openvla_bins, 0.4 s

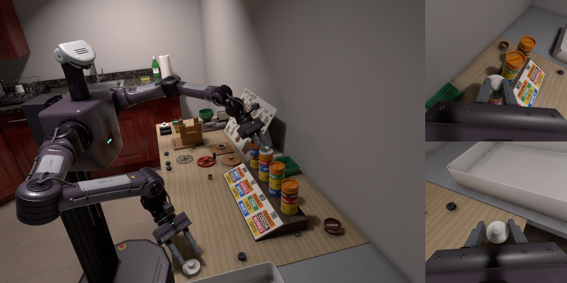R -72 349 829, 57 79 -23, -73 36 -59, 48. L 212 21 1094, 57 79 -22, -72 36 -59, 22. Base. Camera 735, -7 -89 -45

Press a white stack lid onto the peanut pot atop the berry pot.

128 128 128 128 128 128 111 128 134 131 128 128 128 30 128 128 128
